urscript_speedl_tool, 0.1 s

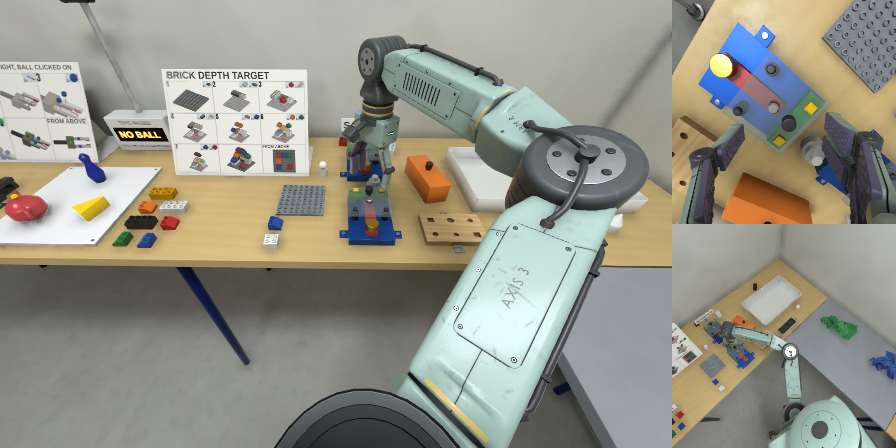R 85 371 550, 0 100 -1, -63 1 77, 83. Base. Camera 485, 0 70 71, 100 0 0

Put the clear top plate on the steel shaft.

speedl(in_tool([0.065, -0.056, -0.106, 0.00, 0.00, 0.00]), a=5)
rq_move(0)
set_base([0.000, 0.000, 0.00])
